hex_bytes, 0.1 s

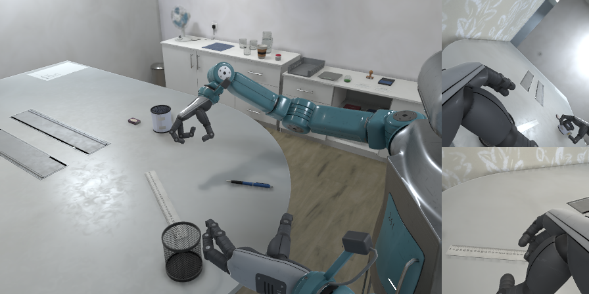R -82 494 844, 13 80 -58, -99 5 -15, 30, tips 16 16 107, 16 78 107, 6 44 74. L 38 373 393, -4 12 99, 99 -10 5, 96, tips 15 12 123, 21 -106 124, 4 -106 125. Camera 642, -1 51 86, 100 1 0

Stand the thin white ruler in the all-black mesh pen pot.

81F8B384D81874577CAEA800800800800800800800800800800800800800800800000800800800800800800800800800
